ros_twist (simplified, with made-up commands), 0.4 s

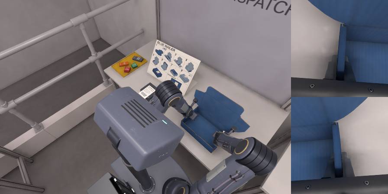R 504 -125 824, 51 -1 -86, -2 -100 0, 9. L 507 125 822, 50 -1 -87, -2 -100 0, 9. Base. Camera -48 -148 1831, 33 50 -80, 76 -65 -9

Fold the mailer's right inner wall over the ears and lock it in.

right_twist: {linear: {x: 0.001, y: 0.002, z: 0.016}, angular: {x: -0.02, y: 0.00, z: 0.02}}
right_gripper: {position: 0.039}
left_twist: {linear: {x: 0.002, y: -0.001, z: 0.000}, angular: {x: 0.00, y: 0.00, z: 0.01}}
left_gripper: {position: 0.004}
cmd_vel: {linear: {x: 0.000, y: 0.000}, angular: {z: 0.002}}
